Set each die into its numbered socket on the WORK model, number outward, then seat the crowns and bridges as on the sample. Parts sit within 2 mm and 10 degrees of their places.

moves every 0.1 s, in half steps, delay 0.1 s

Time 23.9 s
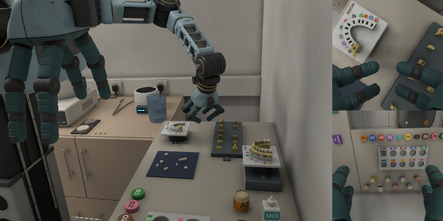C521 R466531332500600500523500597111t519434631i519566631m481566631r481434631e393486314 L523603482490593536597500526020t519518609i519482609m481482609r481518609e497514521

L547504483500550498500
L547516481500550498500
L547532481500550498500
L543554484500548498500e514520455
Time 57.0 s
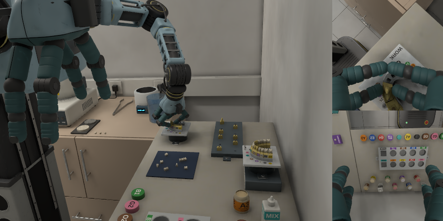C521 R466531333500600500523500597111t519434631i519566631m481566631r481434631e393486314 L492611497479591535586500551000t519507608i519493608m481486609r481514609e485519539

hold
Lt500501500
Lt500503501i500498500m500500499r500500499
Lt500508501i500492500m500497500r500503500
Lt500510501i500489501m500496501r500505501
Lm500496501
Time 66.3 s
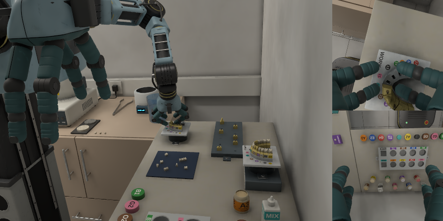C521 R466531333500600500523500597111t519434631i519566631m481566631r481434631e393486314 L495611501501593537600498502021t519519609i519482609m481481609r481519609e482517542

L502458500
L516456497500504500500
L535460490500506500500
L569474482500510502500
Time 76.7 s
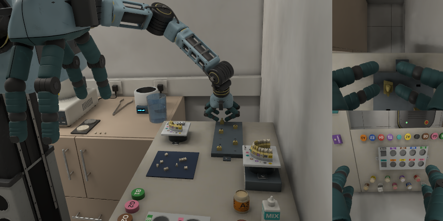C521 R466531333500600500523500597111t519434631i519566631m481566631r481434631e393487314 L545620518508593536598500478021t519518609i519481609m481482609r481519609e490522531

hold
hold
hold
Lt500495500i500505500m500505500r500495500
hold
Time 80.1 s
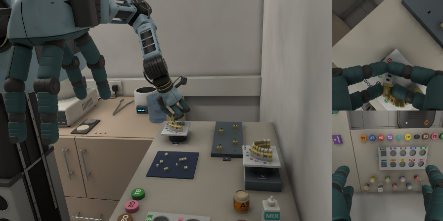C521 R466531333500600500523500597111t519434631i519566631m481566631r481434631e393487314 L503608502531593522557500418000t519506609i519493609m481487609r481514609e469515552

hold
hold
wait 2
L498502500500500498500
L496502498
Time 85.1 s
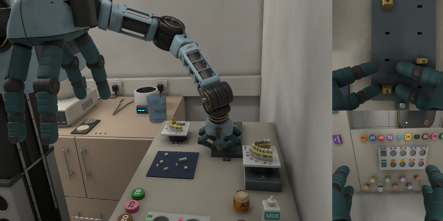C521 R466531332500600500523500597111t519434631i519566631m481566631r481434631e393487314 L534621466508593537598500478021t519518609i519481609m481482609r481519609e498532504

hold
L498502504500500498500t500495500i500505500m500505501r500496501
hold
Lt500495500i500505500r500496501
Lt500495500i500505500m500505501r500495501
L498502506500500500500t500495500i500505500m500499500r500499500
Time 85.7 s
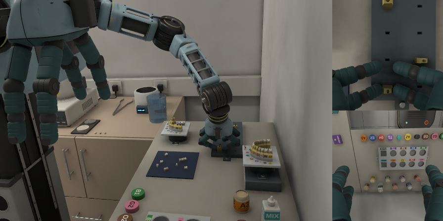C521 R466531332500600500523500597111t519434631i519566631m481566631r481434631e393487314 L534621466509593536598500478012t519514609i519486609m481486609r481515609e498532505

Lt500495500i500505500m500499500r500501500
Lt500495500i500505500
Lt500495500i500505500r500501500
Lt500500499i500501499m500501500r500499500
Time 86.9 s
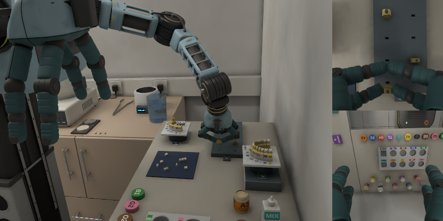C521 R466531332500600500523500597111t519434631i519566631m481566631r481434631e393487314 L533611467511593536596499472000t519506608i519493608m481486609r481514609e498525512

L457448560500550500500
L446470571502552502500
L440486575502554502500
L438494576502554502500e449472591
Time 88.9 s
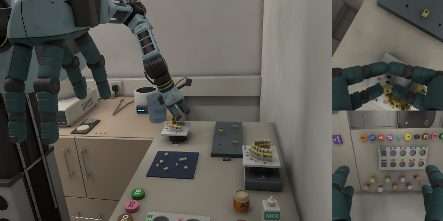C521 R466531333500600500523500597111t519434631i519566631m481566631r481434631e393486314 L506608502536593510529500404000t519506608i519493608m481486609r481514609e463514555

hold
L496500498498500498500
L494502498
L494504498496502496500
L494508500
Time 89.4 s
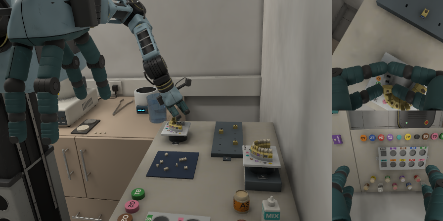C521 R466531333500600500523500597111t519434631i519566631m481566631r481434631e393487314 L505609502537592509528498404000t519506608i519493608m481486609r481514609e463514555

L496510500
L496512500
L498510500
L498510500
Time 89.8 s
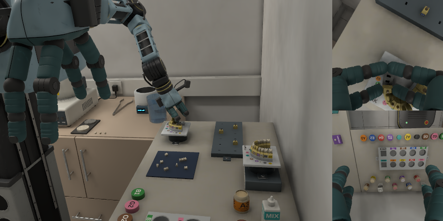C521 R466531333500600500523500597111t519434631i519566631m481566631r481434631e393486314 L505610501538592508528497404000t519506608i519493608m481486609r481514609e463515555

hold
hold
hold
hold
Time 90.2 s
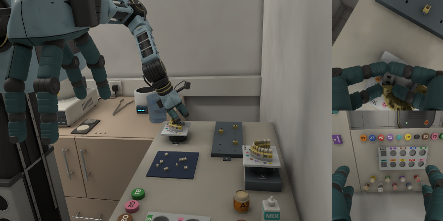C521 R466531333500600500523500597111t519434631i519566631m481566631r481434631e393486314 L505611501538592508528497404000t519506608i519493608m481486609r481514609e464515555

hold
hold
Lt500503500i500498500m500500499r500500499
Lt500508501i500493501m500497500r500502500
Lt500511501i500489501m500496501r500504501
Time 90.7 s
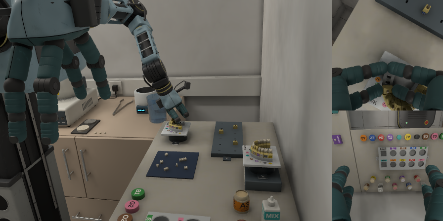C521 R466531333500600500523500597111t519434631i519566631m481566631r481434631e393486314 L505611501538592508528497404000t519507608i519492608m481486609r481514609e464515555

Lm500496501r500504501
Lt500505500
hold
hold
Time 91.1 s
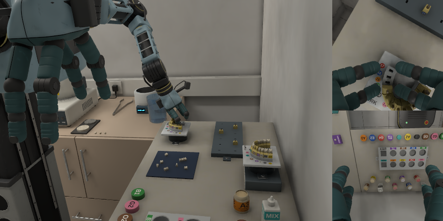C521 R466531333500600500523500597111t519434631i519566631m481566631r481434631e393486314 L505611501538592508528497404021t519518609i519482609m481482609r481518609e464515555

hold
L498492500
L498484500500498500500
L498468502500496500500
L500456502500490500500
L512454495500478500500
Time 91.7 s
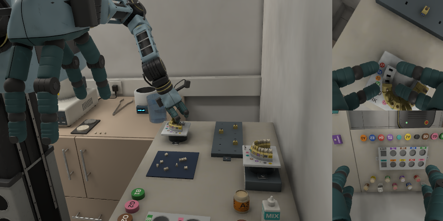C521 R466531333500600500523500597111t519434631i519566631m481566631r481434631e393486314 L505608502538592509529497404021t519518609i519482609m481482609r481518609e462514556

L525462487500464500500
L549476473502454500500
L568488460502448502500
L581494449502446502500
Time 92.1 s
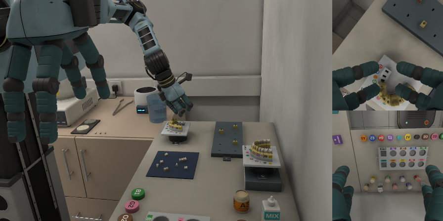C521 R466531333500600500523500597111t519434631i519566631m481566631r481434631e393486314 L508603500536592514543497410021t519518609i519482609m481482609r481518609e466514554

L587496445500446500500
L587496443500446500500
L585498441500446500500
L585498439500446500500
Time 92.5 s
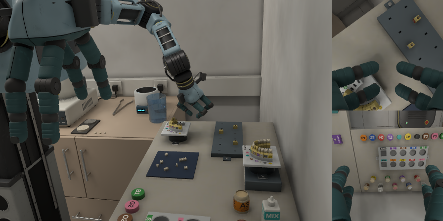C521 R467531333500600500523500597111t519434631i519566631m481566631r481434631e393486314 L522603493529592525568499426021t519518609i519482609m481482609r481518609e482517542

L587500439500446500500
L587510439500446500500
L585524441500448500500
L575548444500450500500
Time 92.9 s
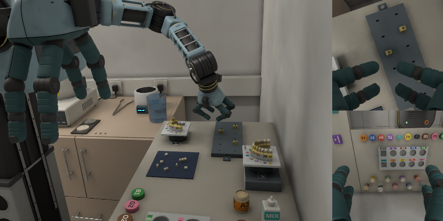C521 R466531333500600500523500597111t519434631i519566631m481566631r481434631e393486314 L536603483520593533586500449021t519518609i519482609m481482609r481518609e493520527

L565568452500454500500
L544580465500466500500
L527580480498478498500
L512564493
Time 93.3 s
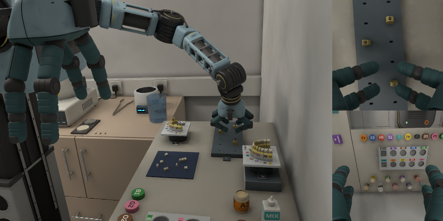C521 R467531332500600500523500597111t519434631i519566631m481566631r481434631e393487314 L547612475509593537596501473021t519518609i519482609m481482609r481519609e498528509

L504544500
L500524504
hold
hold
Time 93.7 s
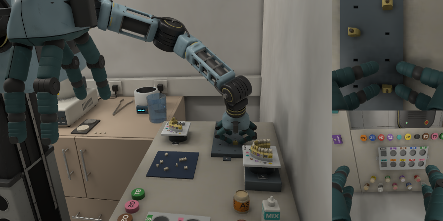C521 R466531332500600500523500597111t519434631i519566631m481566631r481434631e393487314 L548621474508593537598500478021t519518609i519482609m481482609r481518609e498532503

hold
Lt500495500i500505500m500505500r500495500
hold
Lt500495500i500505500m500505500r500495500
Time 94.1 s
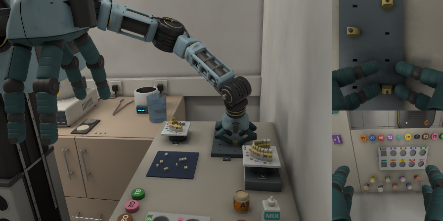C521 R466531332500600500523500597111t519434631i519566631m481566631r481434631e393487314 L548621474508593536598500478014t519515609i519485609m481485609r481515609e498532503

Lt500495500i500505500m500504501r500496501
Lt500495500i500505500m500499501r500501501
Lt500495500i500505500m500499500r500501500
Lt500495500i500505500
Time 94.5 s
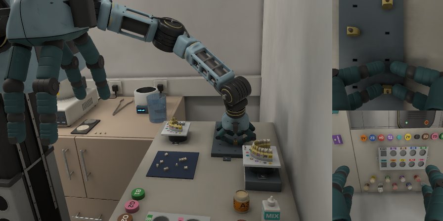C521 R466531332500600500523500597111t519434631i519566631m481566631r481434631e393487314 L548621474508593536598500478004t519510609i519489609m481486609r481514609e498532503

Lt500495500i500505500
Lt500500499i500501499m500501500r500499500
Lt500500499i500502498m500503499r500497499
Li500501498
L498494504t500499499i500502498m500503499
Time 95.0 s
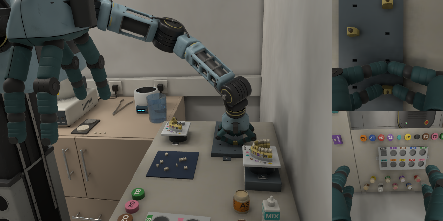C521 R466531332500600500523500597111t519434631i519566631m481566631r481434631e393487314 L548621474508593536598500478000t519507609i519493609m481486608r481514608e498533503

L498484504i500502498m500504499r500497499
L498458504502502500500i500501499m500502499r500498499
L498434504500508500500e510460528
L488416509500520500500r500498499
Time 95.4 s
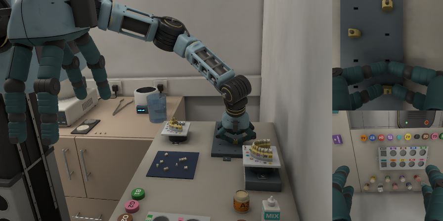C521 R467531332500600500523500597111t519434631i519566631m481566631r481434631e393487314 L548618474509593537597500477000t519507608i519493608m481486609r481514609e498530505

L479412517500534500500
L462426532500544500500
L446448543500550502500
L435470550500552502500
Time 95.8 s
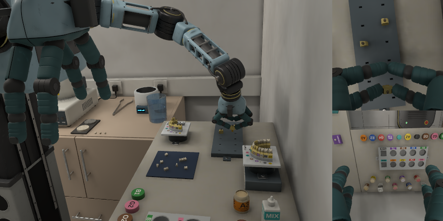C521 R466531332500600500523500597111t519434631i519566631m481566631r481434631e393487314 L545605476516593534592499460000t519507608i519493608m481486609r481514609e497521518

L429484552500552502500
L425494552500554502500
L425498552500554502500
L423500550500554502500
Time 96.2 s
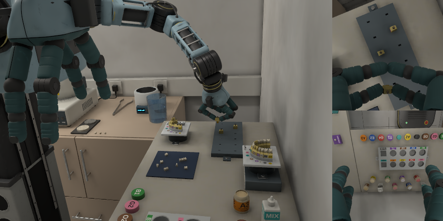C521 R466531333500600500523500597111t519434631i519566631m481566631r481434631e393487314 L536602483523593529579500439000t519507608i519493608m481486609r481514609e492519529

L423500550500552500500
L423500550500552500500
L423500550500554500500
L423498548500554502500
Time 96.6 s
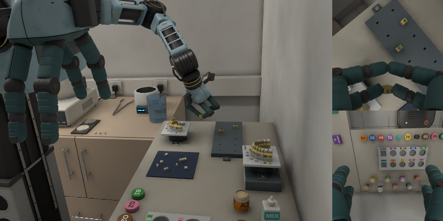C521 R466531333500600500523500597111t519434631i519566631m481566631r481434631e393487314 L525602491531593522558500418000t519507608i519493608m481486609r481514609e482516542

L422500546500554502500
L428504542500552502500
L440510535500548500500
L457522524500538500500
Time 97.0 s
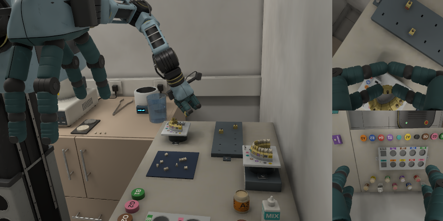C521 R466531333500600500523500597111t519434631i519566631m481566631r481434631e393487314 L513603498535593512532500405000t519507608i519493608m481486609r481514609e467514553

L475530513500526500500
L486530505
L494522502
L496514500
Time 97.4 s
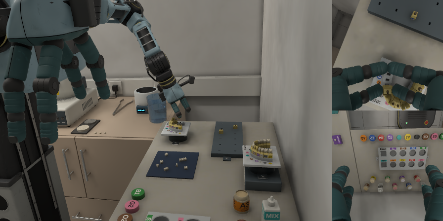C521 R466531333500600500523500597111t519434631i519566631m481566631r481434631e393487314 L508607501537593505514500401000t519507608i519493608m481486609r481514609e461514556

hold
hold
hold
hold
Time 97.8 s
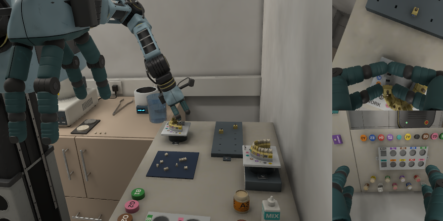C521 R466531333500600500523500597111t519434631i519566631m481566631r481434631e393487314 L508608501537593505514500401000t519507608i519493608m481486609r481514609e462514556

hold
L498500500498502500500
L496502500496502500500
L496504502494502500500
L496508502
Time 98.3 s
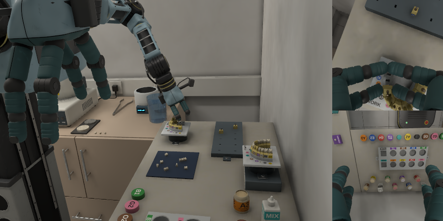C521 R466531333500600500523500597111t519434631i519566631m481566631r481434631e393487314 L508609501537593504513499401000t519507608i519493608m481486609r481514609e461514556

L496510502
L496512500
L498512500
L498510500
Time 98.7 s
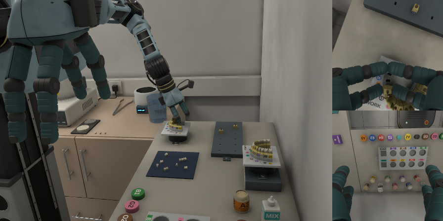C521 R466531333500600500523500597111t519434631i519566631m481566631r481434631e393487314 L507610501537593502513497401000t519507608i519493608m481486609r481514609e461514556

hold
hold
hold
hold
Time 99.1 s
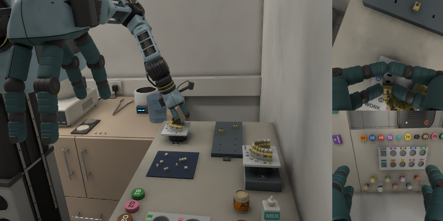C521 R466531333500600500523500597111t519434631i519566631m481566631r481434631e393487314 L507611501537593502513497401000t519507608i519493608m481486609r481514609e462515556

hold
Lt500501500i500499500m500501499r500499499
Lt500505501i500496501m500499500r500501500
Lt500509501i500491501m500496500r500503500
